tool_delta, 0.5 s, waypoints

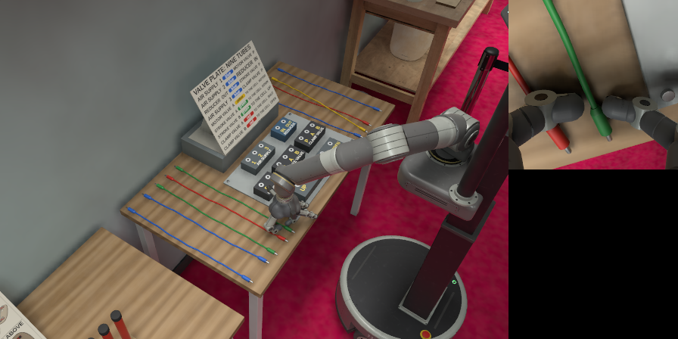R 116 1501 1070, 3 100 -1, 85 -2 52, 15, tips 0 -20 157, 30 127 155, 0 18 160, -30 125 157. Base. Camera 2344, 0 74 67, 100 0 0

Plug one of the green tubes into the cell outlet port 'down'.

R499502499501499500486t500507501i500498502m500493500 B500500500
